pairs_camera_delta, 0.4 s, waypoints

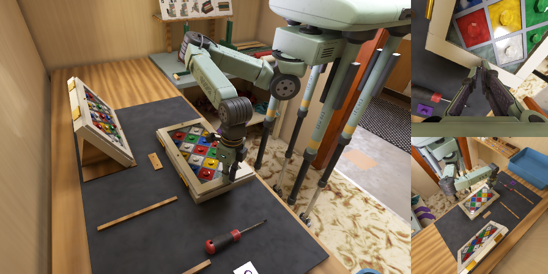R 71 129 743, -2 79 61, 58 -49 66, 7. Base. Camera 622, 3 -79 -61

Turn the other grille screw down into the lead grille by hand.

position x=-1 y=+0 z=+0 rotation rx=-0.3 ry=+13.1 rz=+9.5 grip=+15 | base forward=+0 left=+0 turn_left=+0.0
